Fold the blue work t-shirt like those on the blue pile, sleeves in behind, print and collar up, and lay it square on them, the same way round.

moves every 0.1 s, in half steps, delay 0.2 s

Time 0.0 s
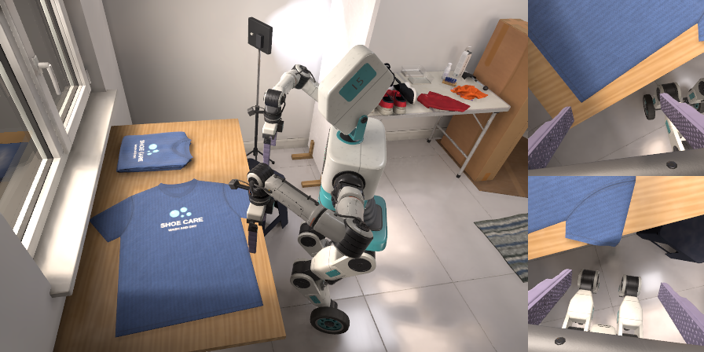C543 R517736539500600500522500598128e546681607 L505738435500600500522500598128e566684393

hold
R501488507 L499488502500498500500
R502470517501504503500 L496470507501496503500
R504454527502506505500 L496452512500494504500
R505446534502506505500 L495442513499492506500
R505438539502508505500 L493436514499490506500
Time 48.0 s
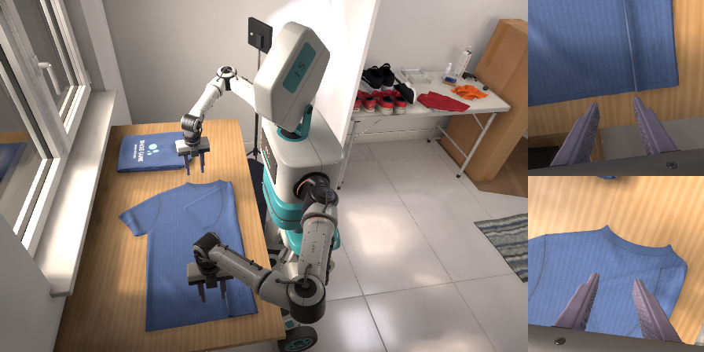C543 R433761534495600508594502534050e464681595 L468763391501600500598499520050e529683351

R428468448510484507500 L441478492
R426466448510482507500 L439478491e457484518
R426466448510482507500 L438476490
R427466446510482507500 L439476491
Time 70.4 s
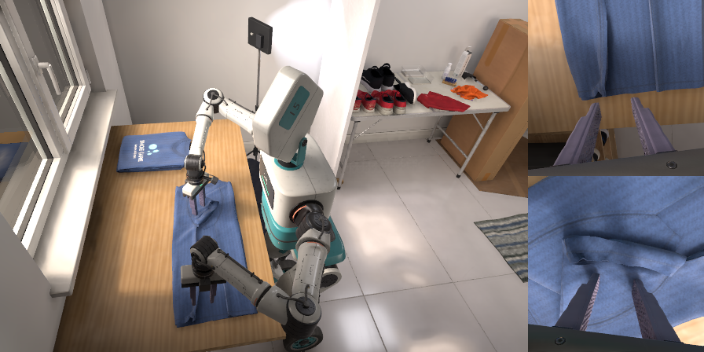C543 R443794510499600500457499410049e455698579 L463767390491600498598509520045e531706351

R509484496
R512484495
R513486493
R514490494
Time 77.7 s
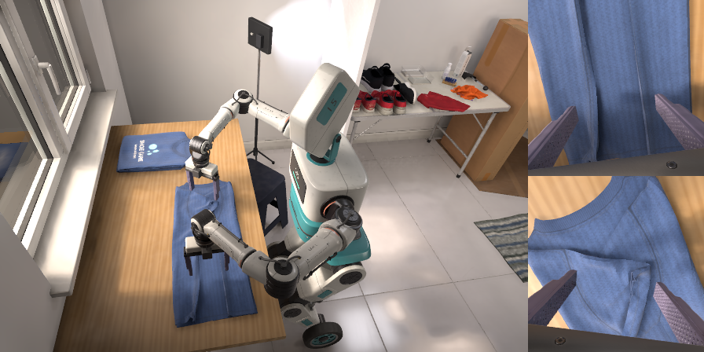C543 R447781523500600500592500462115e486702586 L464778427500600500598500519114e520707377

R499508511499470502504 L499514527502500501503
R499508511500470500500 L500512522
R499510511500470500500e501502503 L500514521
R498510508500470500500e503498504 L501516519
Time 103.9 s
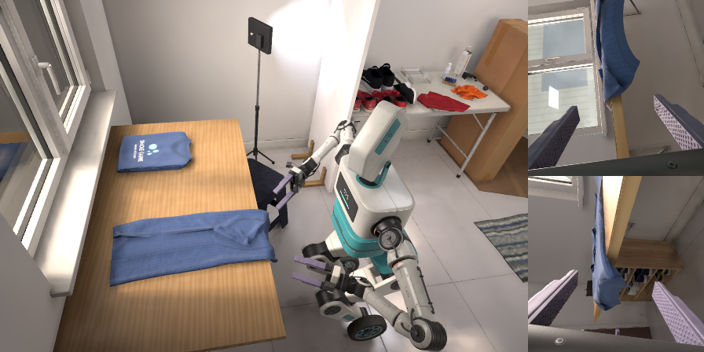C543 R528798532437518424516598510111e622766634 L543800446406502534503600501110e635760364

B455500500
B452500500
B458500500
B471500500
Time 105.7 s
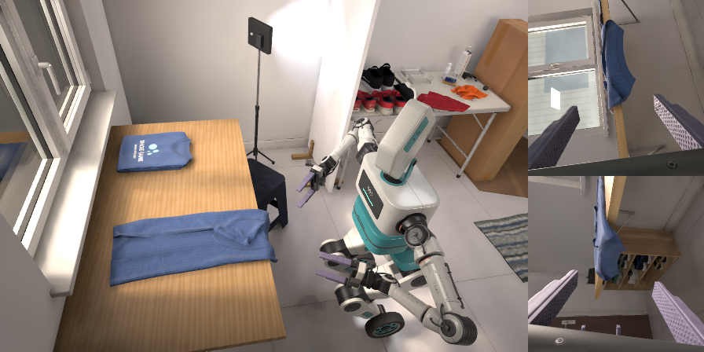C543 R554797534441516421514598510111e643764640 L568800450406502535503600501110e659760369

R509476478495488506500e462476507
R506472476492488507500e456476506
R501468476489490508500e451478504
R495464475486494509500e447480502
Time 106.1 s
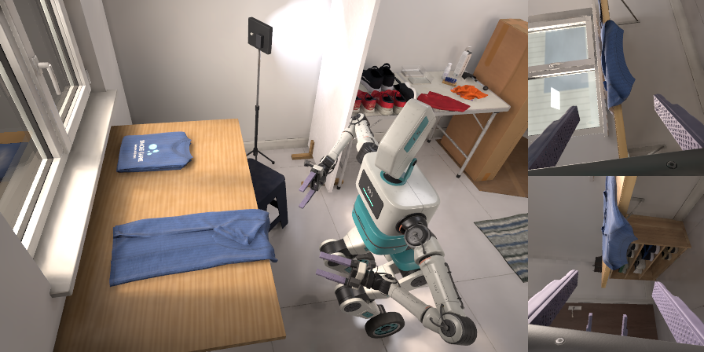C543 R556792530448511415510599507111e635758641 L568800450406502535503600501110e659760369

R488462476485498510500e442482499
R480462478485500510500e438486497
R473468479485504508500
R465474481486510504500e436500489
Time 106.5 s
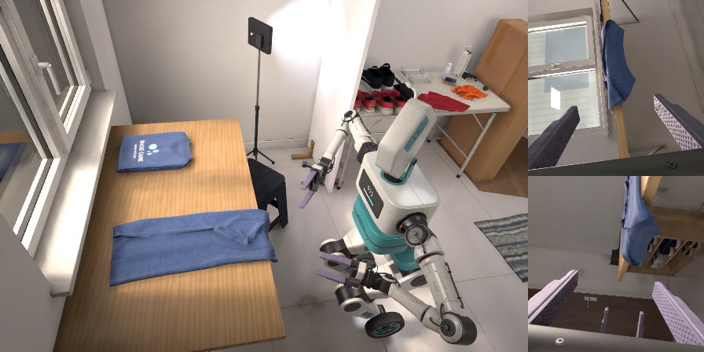C543 R555784524451499413502600497111e622754641 L568800450406502535503600501110e658760369

R457478487489516503500e439506486
R454488489492520503500e441512483
R447500490493524501500e434518479
R446516492497526496500e441524476
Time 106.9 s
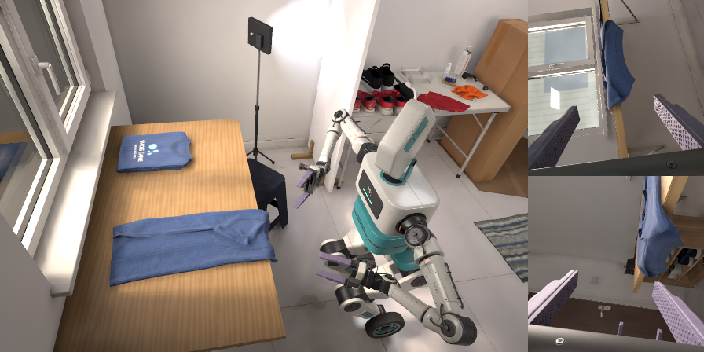C543 R547779521445489417498599489111e609755639 L568800450406502535503600501110e659760369

R451526495502526492500e449526476
R456538497506526489500e454530476
R461546497508524489500e458532476
R470552498511522488500e466532475
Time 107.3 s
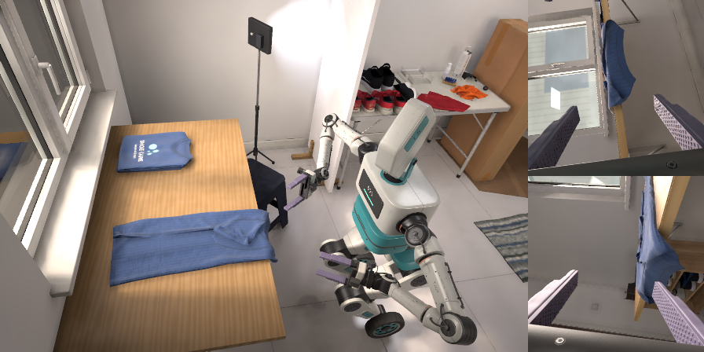C543 R536783519430490429499599487111e597761633 L568800450406502534503600501110e659760369

R477554497512518486500e471530478
R486552497513514484500e476528481
R490548497512512486500e480526483
R496542498511510488500e484520483
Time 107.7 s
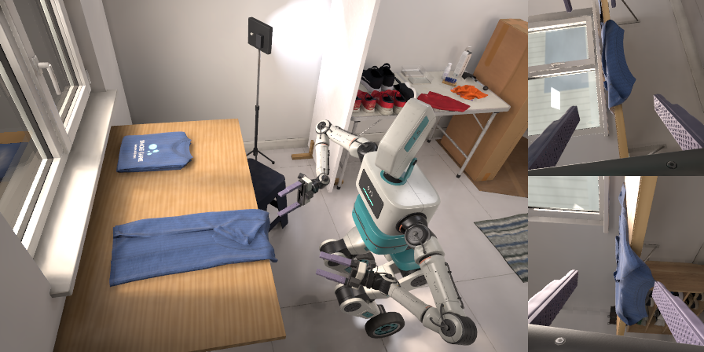C543 R529794518420503440508600495111e591767628 L568800450406502535503600501110e659761369

R496534498510508489500e489516487
R499524497508504493500e493512492
R501514498505502496500
R500506500
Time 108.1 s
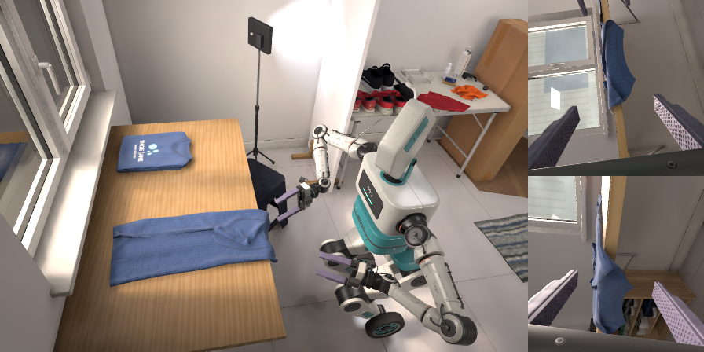C543 R528802517417515447516599502111e588771625 L568800450406502535503600501110e659760369

hold
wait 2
L497500501
L494502503498500499500
L486506506496500500500
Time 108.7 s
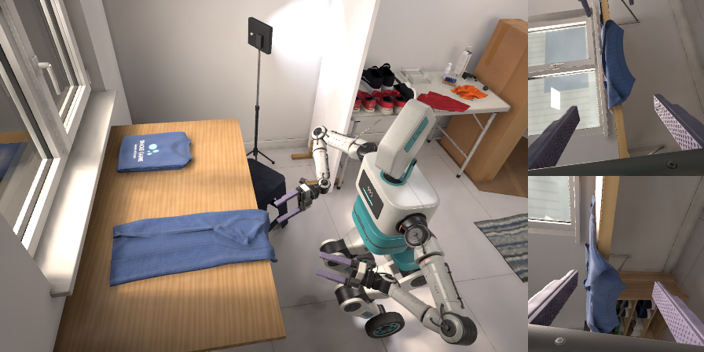C543 R528804517417516447517598503111e588771625 L568800450406502535503600501110e659760369

L479508509496498500500
L473508513496498498500e482530504
L468508515495498497500e486536506
L464510517495498497500e480542508
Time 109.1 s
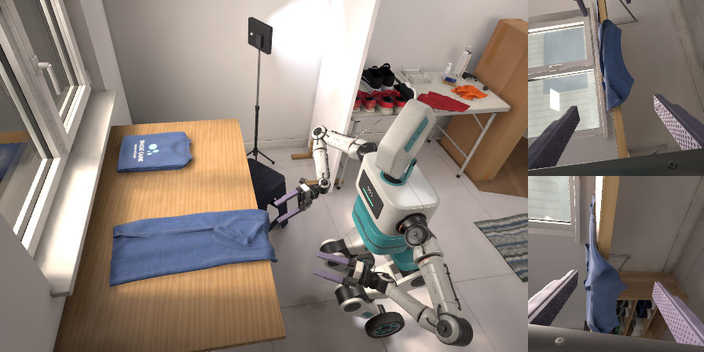C543 R528804517417516447517598503111e588771625 L564801452406503534503600499110e655765369

L458508519495496497500e478546511
L459506517497494496500e481552515
L460506515498494495500e486554518
L458506512501494494500e492558520
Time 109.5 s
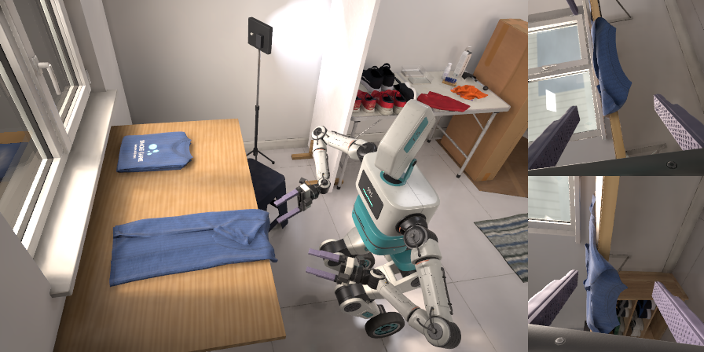C543 R528803517417516447517598503111e588771625 L554803456405507531505600495110e650775372

L460502508504494493500e499556524
L465502502504492493500e502554526
L469502495504492493500e507550526
L472502492505492494500e509544525
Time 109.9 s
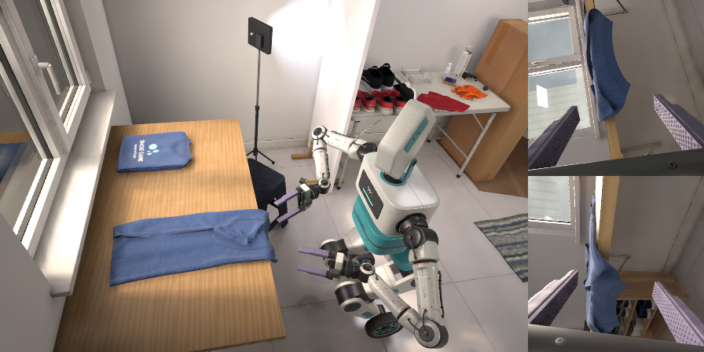C543 R528803517417516447517598503111e588771625 L547804458404511527510599497110e650787377

L478502491505494494500e512538524
L483502489505494494500e512532520
L488502489505496496500e510524516
L492500494503496499500e508516511
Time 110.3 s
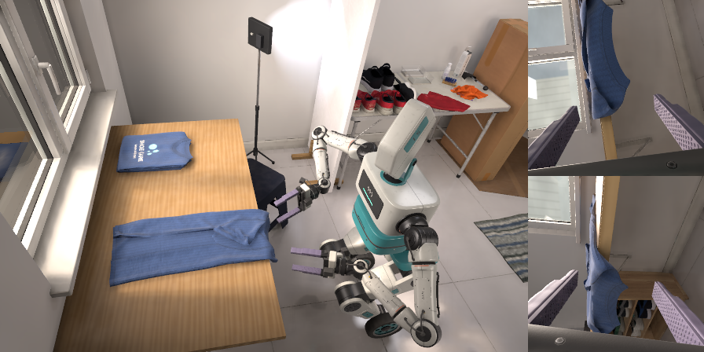C543 R528804517417516447517598503111e588771625 L541805457404515523516599501110e652796382

L497500496e503508506
Le501502503
hold
hold
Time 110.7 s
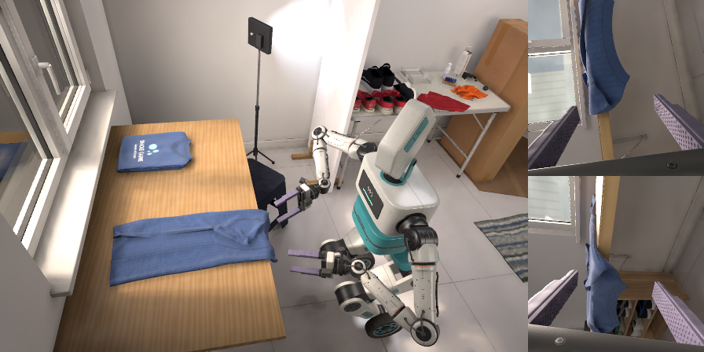C543 R528804517417516447517598503111e588771625 L540805455403516521517599503110e653798383

hold
R500500500465508477460
R500500500427514455460
R500500500413516446460
R499500502413516446460
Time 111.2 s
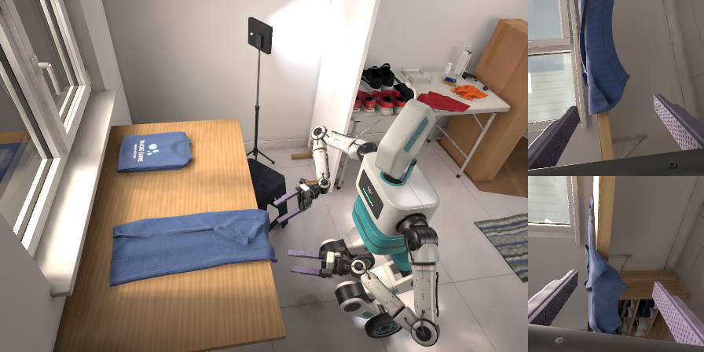C543 R528803517417516447528595484111e589773625 L540805455403516521517599503110e653798383

R500500500413518446467
R500500500414518444500
R501500498414516444500e511512501
R500500500413518446500
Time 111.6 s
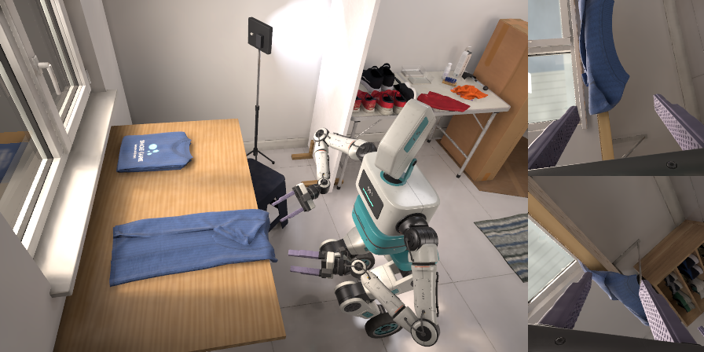C543 R528804517416516448553547430071e592777626 L540805455403516521516599503110e653798383

R500500500413518446500
R500500500413518446500
R500500500413518446495
R500500500413516446530e512512502
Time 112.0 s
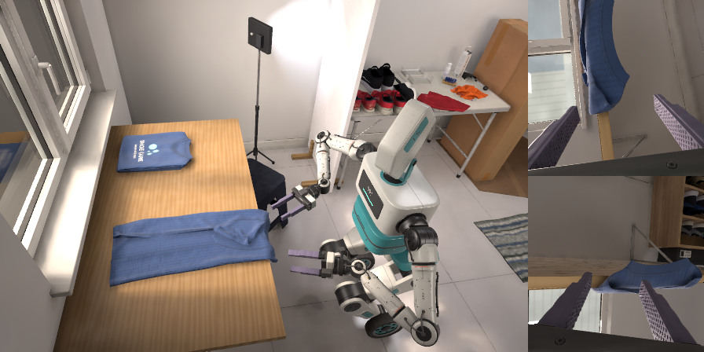C543 R528804517417517447547472416054e595781626 L540805455403516521516599503110e653798383

R502500501413516446500
R499500502413518446540
R500500500414518444540
R500500500420516449521
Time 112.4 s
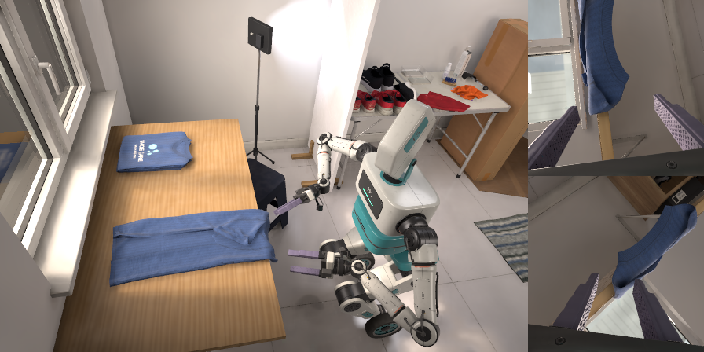C543 R529804517417516447513413452073e599784627 L540805455403516521516599503110e653798383

R501500498451510470500
R500500500483504489500
hold
hold
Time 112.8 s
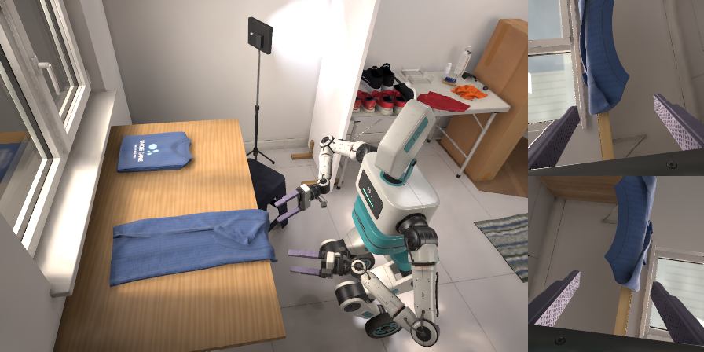C543 R529804517417517447483402497105e601787626 L540805455403515521516599503110e653798383

R496498500500500504500e505492498 L494500499499500502500e503492506
R492496498498500508503 L487498500499500506503
R488496496497500510500 L484496501498500508500
R484496496499500511504 L482496500497500510500
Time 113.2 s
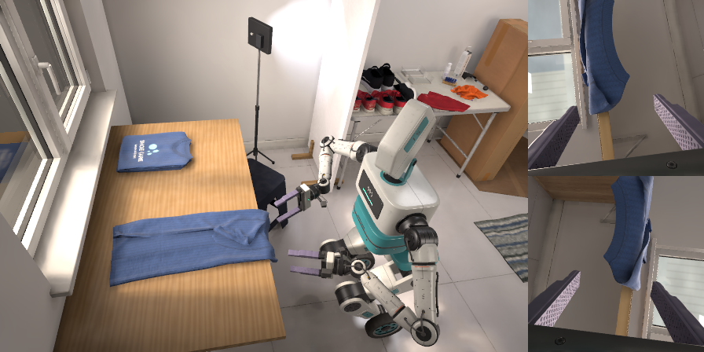C543 R528803517416515447485401497105e602786626 L539804455403514521515599503110e653797385

R481492497498500512500 L479492498498500512500
R480492496498500512500 L478494500498500512500
R479492493498498512500 L475494500498500512500
R478494495498500512500 L472494501499500511500
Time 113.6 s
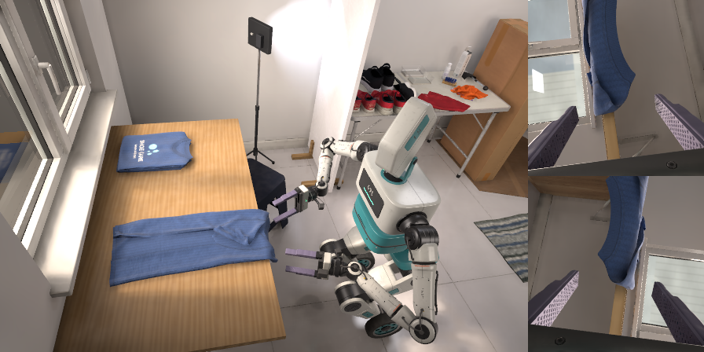C543 R524802517415507447493400499109e602790624 L534803455402507520507600501113e653801388

R479496493498500508500 L470496500499500506500
R476496490 L468496501
R474496489 L467498503
R475498487 L467500503
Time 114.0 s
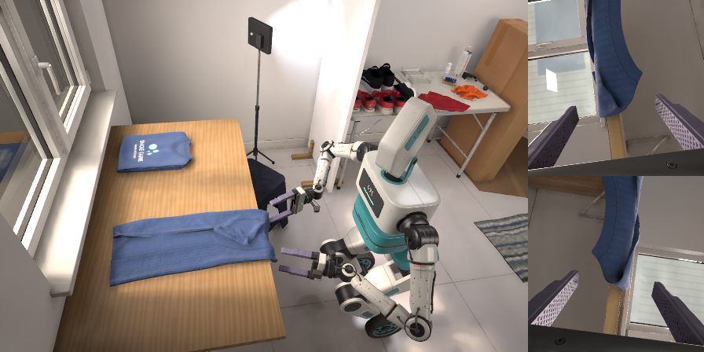C543 R519801515415500447500400500109e601792621 L528802455402501521501600500113e649805391

R478498486 L469500504
R479500484 L470498505
R479500484 L470498505
R481500485 L473500504
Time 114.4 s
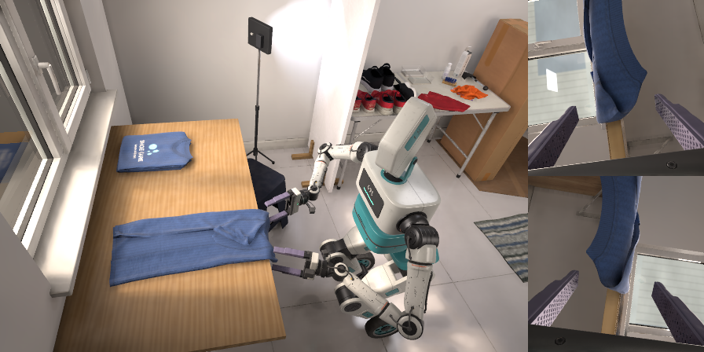C543 R514800512415500447500400500109e597794618 L521802456402501520501600500113e643806393

R482500486 L478500504
R485500490 L480500503
R492500494 L487500502
hold
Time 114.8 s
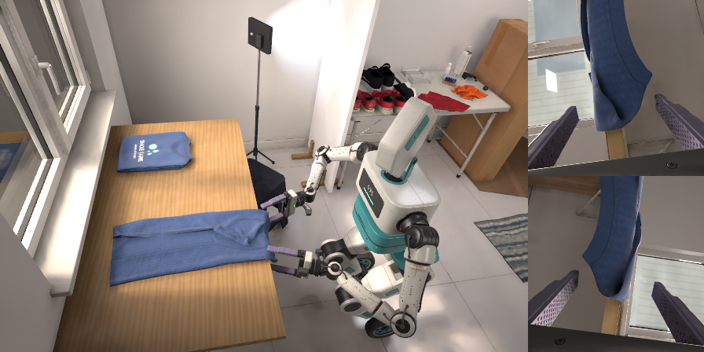C543 R510800509415500447500400500109e595796614 L515802457402501521501600500113e638806395

hold
hold
R499494502500500500491e503488499 L501492498499500502491e507488504
R499490502500500500481 L501484498499500502480e504486500
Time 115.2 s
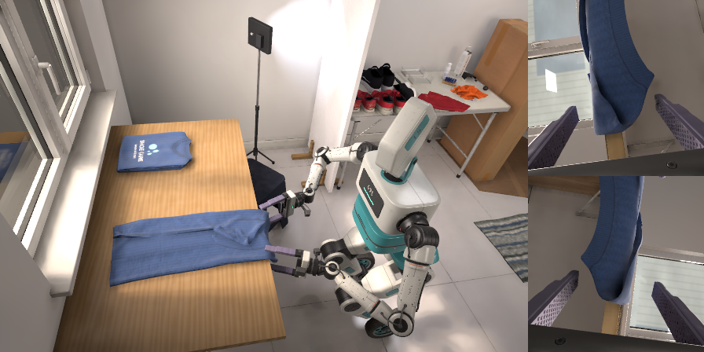C543 R509800508415500447500400500109e594796614 L514802457402501521501600500113e638806395

R502488501 L503484499
R502492501501500498471 L504490502500500500469
R500488500 L509490500
R502492501500500500478 L515492501500500500472
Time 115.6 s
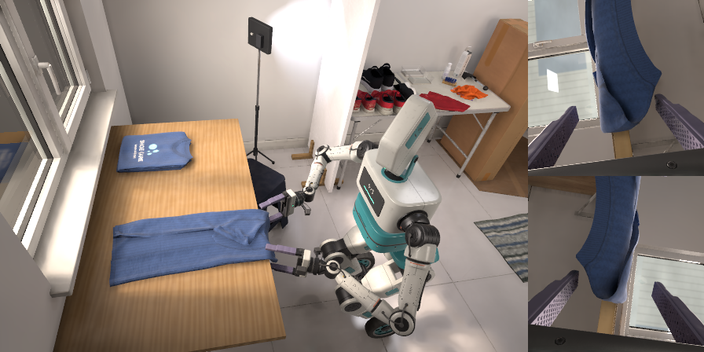C543 R509798509415500447500400500092e594793614 L515799457402500521500600500099e638804395

R506494501 L517494502
R508494502500500500490 L517494502500500500489
R508494502 L515492501
R508494502500500500489 L513492500500500500489
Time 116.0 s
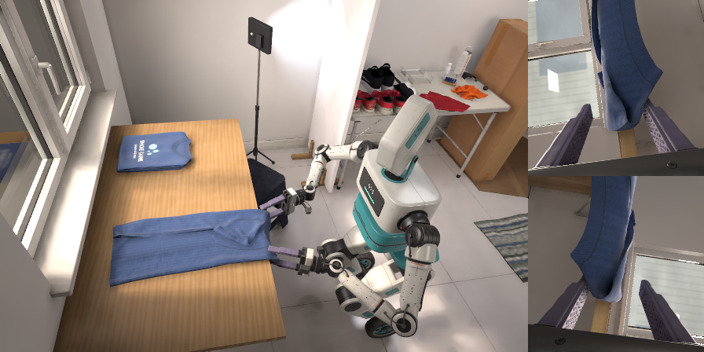C543 R510796509415500447500400500060e594793615 L518797458402500521500600500060e640804394

R509494500 L511492501
R507494499500500500490 L508490502500500500490
R504494500 L506490501
R502492501 L506490501
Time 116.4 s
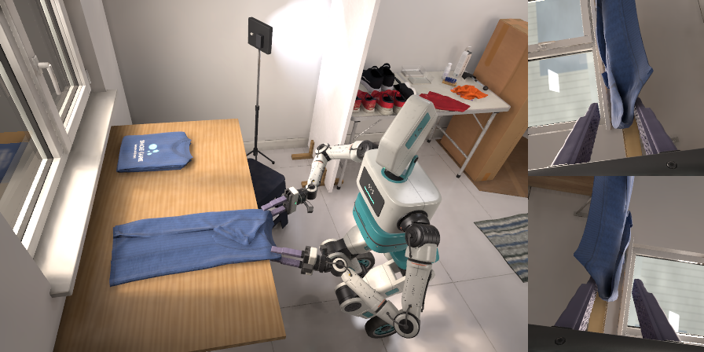C543 R512795509415501447500400500039e595792616 L521795458402500521500600500039e641803392

hold
hold
hold
hold
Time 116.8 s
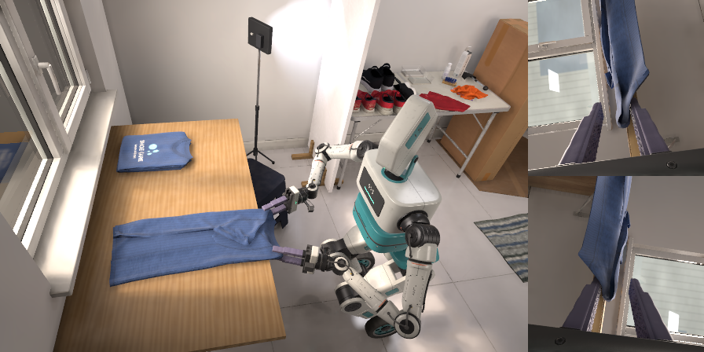C543 R512794509415500447500400500039e594792616 L522794458402500521500600500039e641802392

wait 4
R498502499499500502491 L496500500500500500491
R496502498499500502481 L492500503500500500481
R495502497 L492500503
R493502496500500500472 L493502501500500500472
R495504497 L496506500
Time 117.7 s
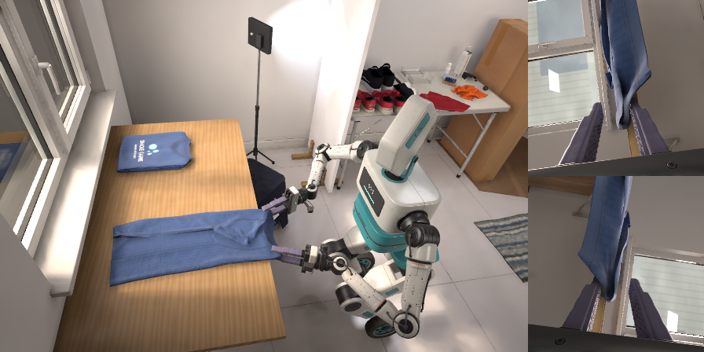C543 R512794509415500447500400500036e594792616 L520794458402500521500600500039e640802392

R496506498500500500486 L497506501502500501478
R498506499 L498504499
R500504500 L498504499
hold
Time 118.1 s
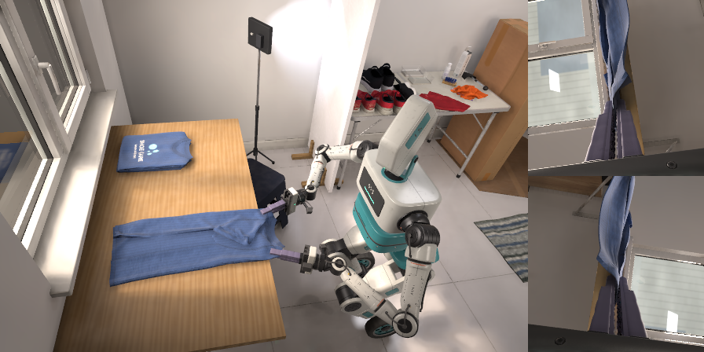C543 R511795508415500447500400500005e594793615 L519795458402500521500600500004e640803393

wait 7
R500498500 L500498500
R500490500e498490499 L500490500e500486496
R500476500e498474499 L500476500e501472498
R500462500e498462499 L501462498e501460498
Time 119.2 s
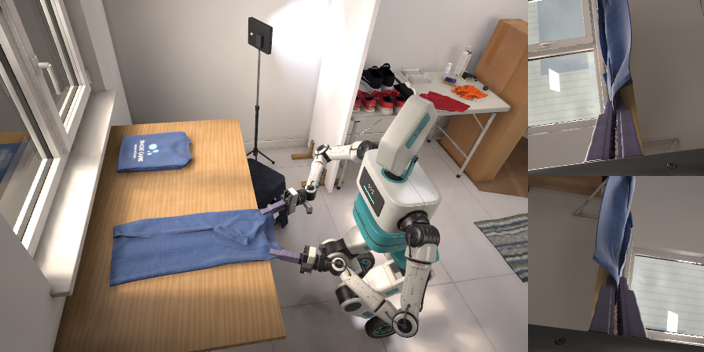C543 R511795508415500447500400500005e594792615 L519795458402500521500600501004e640802393

R500452500e497456501 L500452500e497454496
R500448500e497454501 L500448500e497454496
R500452500e498456499 L500452500e499456497
R500458500e500460500 L500458500e503458499
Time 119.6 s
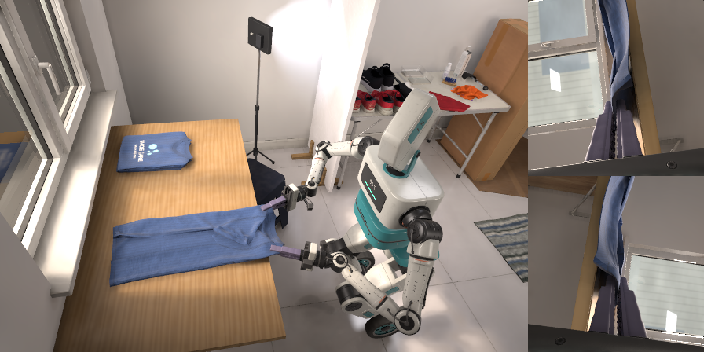C543 R511786508415500447500400500005e594783615 L519786458402500521500600500004e639793393

R500460500e500460500 L500460500e503460499
R500460500e500460500 L500460500e503460499
R500460500e500460500 L500458500e503460499
R500460500e501460498 L500460500e502460501
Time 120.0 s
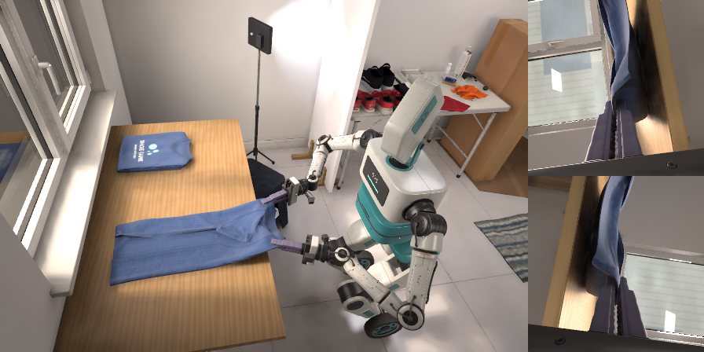C543 R511777508415500447500400500005e594774615 L519777458402500521500600500004e639784392

R502466501e503462499 L502466501e505462503
R502478501e504470497 L502478501e507470504
R500492500 Le505486503
hold
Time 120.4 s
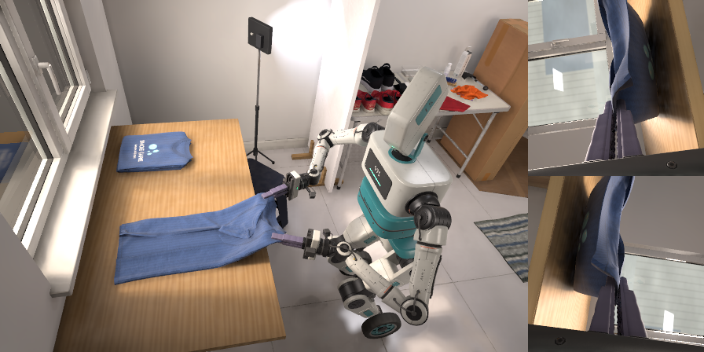C543 R511769509415500447500400500005e594766615 L520768458402500521500600500004e640776393

L498500499499500502500
hold
L500498500
R500498500 L500496500501500498500
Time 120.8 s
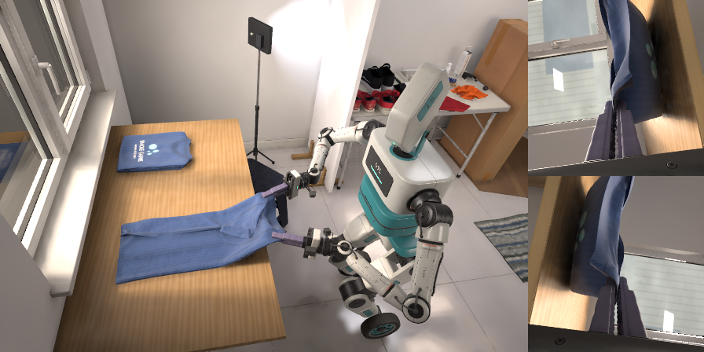C543 R511768508415500447500400500005e594765615 L519768458402499521499600500004e640776393

R500492500500502496500 L500492500501500494500
R499488502501502489500 L501488498500500491500
R501484503503500486500 L501484498502500488500
R502482501503500486500 L503482499503500486500
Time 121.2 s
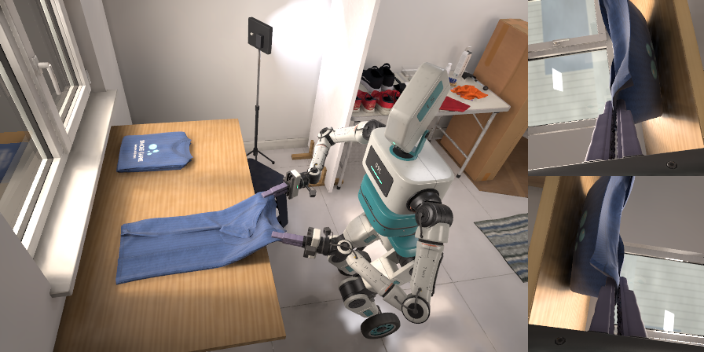C543 R511767508415502447498400500005e593764615 L519767458402502520502600501004e638773391

R502480501503500486500 L503480499502500483500
R502480501504500484500 L503482499503502481500
R503478504503500481500 L504478500503502481500
R504476502504500480500 L505476498503500481500
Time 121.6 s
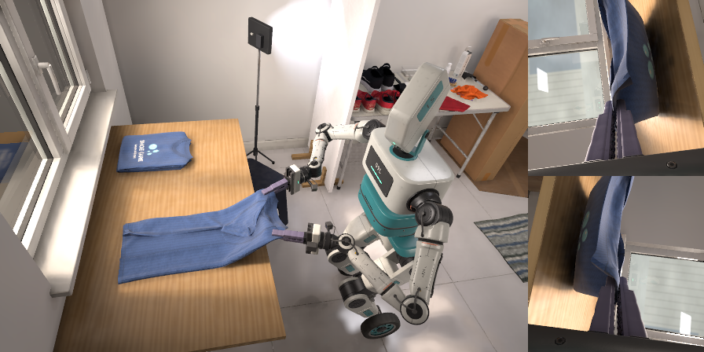C543 R511763509416512448487401498005e588757617 L520763458403512521513599502004e633766387

R504474502504500480500 L505474498504500480500
R504474502505500478500 L504472500503500477500
R505470503505500478500 L504472500503500477500
R506470501503500477500 L506470501505500478500
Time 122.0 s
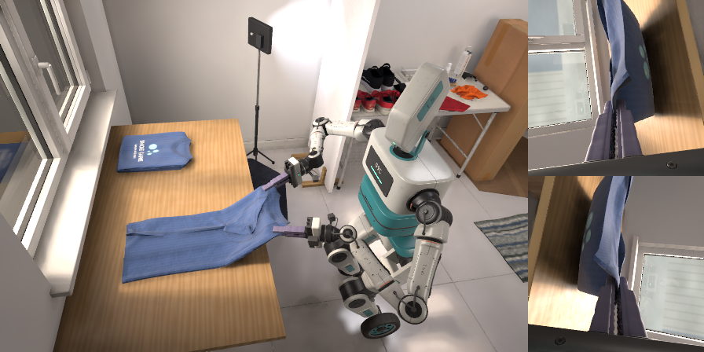C543 R512758509419526448472404495005e583749617 L521758458406526522528596505004e626758384

R506470501503500477500 L506470501505500478500
R506468501503500477500 L508468502503500477500
R506468501504500475500 L508468502503500477500
R509468500506500476500 L508468502505500478500
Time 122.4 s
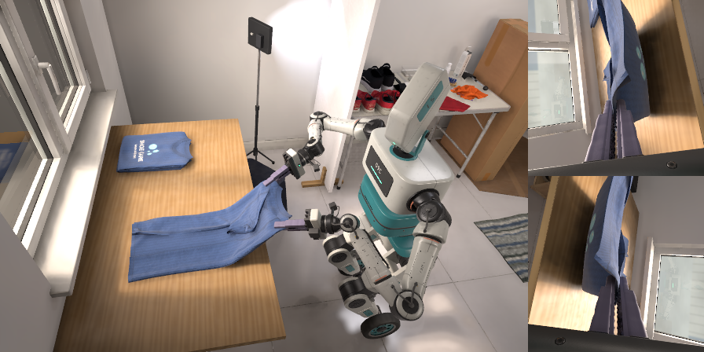C543 R513751510424541449457410493005e577741616 L522751458412541523544590507004e618750383

R511470501505500478500 L508468502505500478500
R508470502502500479500 L508468502505500478500
R508468502502500479500 L508468502505500478500
R509468500504500480500 L508470502504500480500
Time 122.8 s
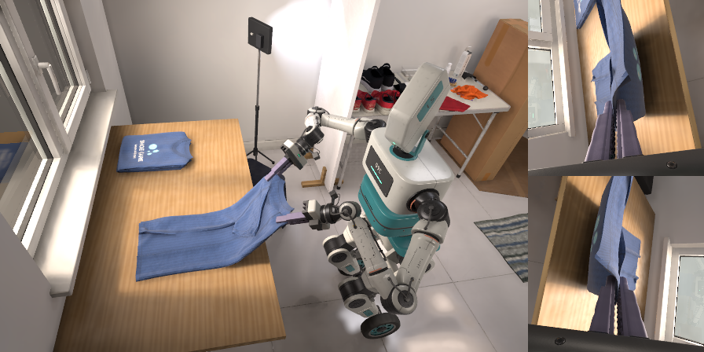C543 R515744510433555451442419490005e572733612 L524744458420555524558581510004e610742385

R511470501505500482500 L509472500503500481500
R510474503503500481500 L509472500503500481500
R508474502502500483500 L508472502502500483500
R506474501503500486500 L507476504503500486500
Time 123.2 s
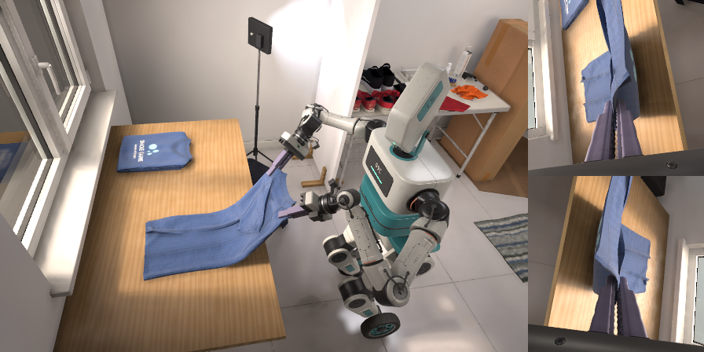C543 R517738510441565452431429488005e568727608 L526738458429565526570571512004e604735387

R506478501502500488500 L508478502502500488500
R506482501501500489500 L506482501501500489500
R504490502501500494500
L500498500
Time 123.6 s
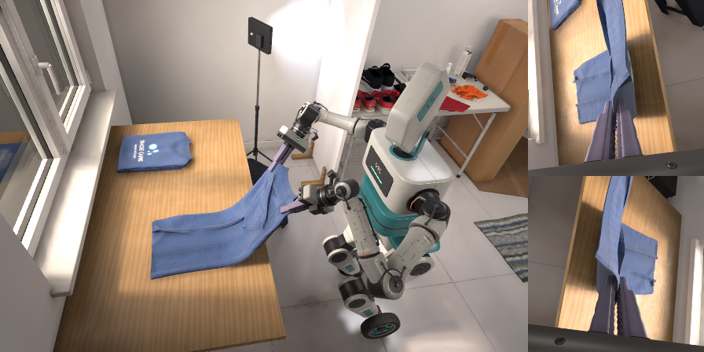C543 R518733511449572453423437486005e565723605 L528733459436572527577563513004e600730390

hold
hold
R500500500
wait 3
L503498499501500498500
R507496499501500498500 L509494500
R515490501502500496500 L513490500502500496500
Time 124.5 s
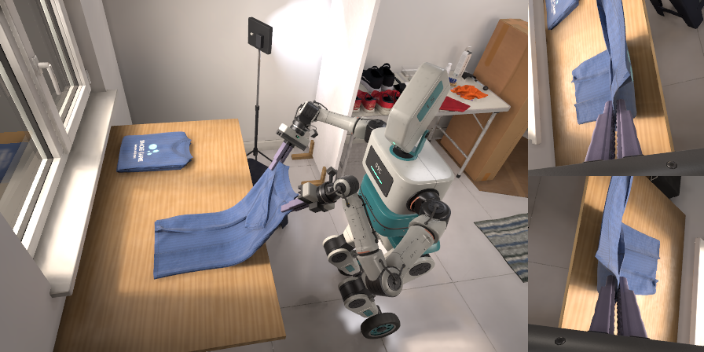C543 R518732511450573453422438486005e565723605 L528732459437573527578562513004e599730390

R518488500500500496500 L516488499501498494500
R516488499501500494500 L516488499501498494500
R513488500501500494500 L513488500501500494500
R510486498501500494500 L512488499501500494500
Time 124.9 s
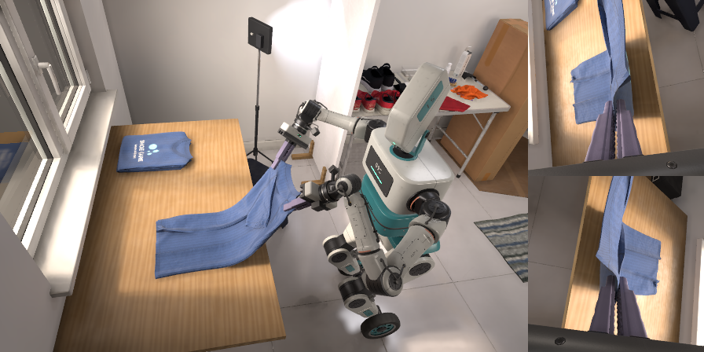C543 R521730511452574454421440486005e565721604 L531730459440575527579559514004e599728390

R507490499502500492500 L507488499501500494500
R504492497502500492500 L503490499501500494500
R496494498502500492500 L496494498502500492500
R488496498500500491500 L488496496503500490500
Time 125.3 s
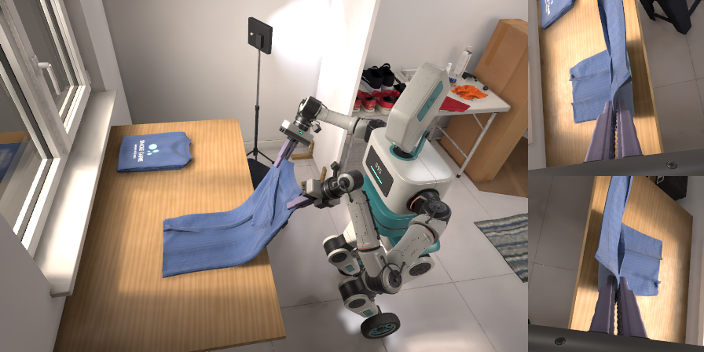C543 R523728510456577454418445485005e563718601 L533727459443577528582555515004e598726391

R475496496500500491500 L475498496501500489500
R464496495502500492500 L464498495500500491500
R456498493502500492500e489484474 L457498491502498492500
R453500491502502492500 L454498489502498492500
